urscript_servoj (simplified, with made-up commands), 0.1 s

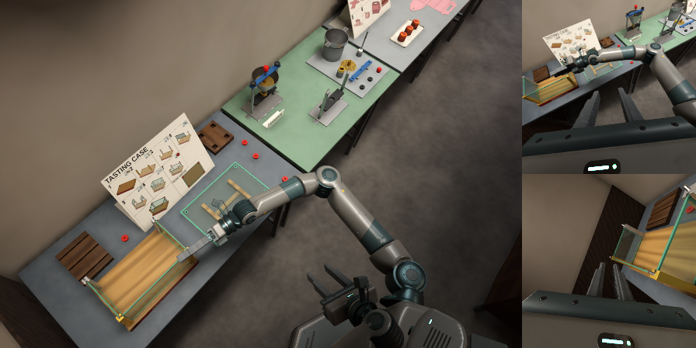R joints 87 44 -81 94 -79 18 61, 797 -75 246, 58 79 -18, 12 -30 -95, 19. L joints 123 9 -51 117 -84 97 73, 376 -111 454, 50 -50 -71, -71 -71 0, 45. Torso joints 613. Base. Camera 512 184 1437, 10 -48 -87, -95 -31 6
right: servoj([1.5178, 0.7618, -1.4127, 1.6357, -1.3839, 0.3133, 1.0694])
right: rq_move(218)
left: servoj([2.1382, 0.1530, -0.8864, 2.0393, -1.4718, 1.6958, 1.2720])
left: rq_move(166)
set_torso([0.613])
set_base([0.000, 0.000, 0.0000])

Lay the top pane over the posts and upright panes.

right: servoj([1.3296, 0.8257, -1.2860, 1.7417, -1.3218, 0.0487, 0.9821])
set_base([0.000, 0.000, -0.0002])
